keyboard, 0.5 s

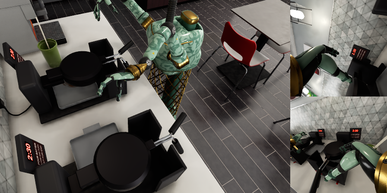R -156 532 887, 42 61 -67, -86 4 -51, 81, tips 13 -10 103, 18 89 104, 3 90 105. L -100 580 421, -35 57 -75, 66 71 23, 81, tips 13 7 104, 18 -86 105, 3 -86 105. Camera 856, 5 81 59, 100 -6 0

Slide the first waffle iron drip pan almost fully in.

L> a49 f83 w2 i14 e8 l1 x19 thumb 0 -9 0 index 0 10 0 middle 0 8 0
